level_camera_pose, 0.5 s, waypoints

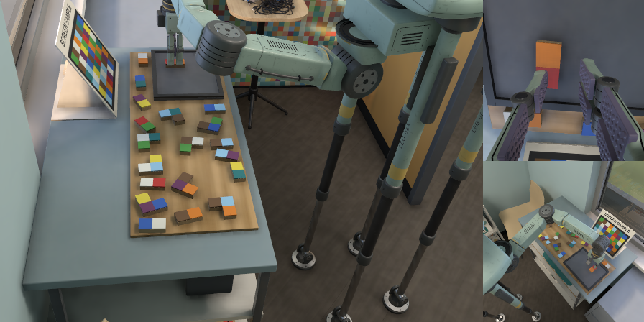R -128 813 1358, 0 100 0, 24 0 -97, 34. Base. Camera 879, 6 66 75, 100 -9 0
R468703590500600500524500403034 B500500500

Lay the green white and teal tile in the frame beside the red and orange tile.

R465703558500600499573500432066
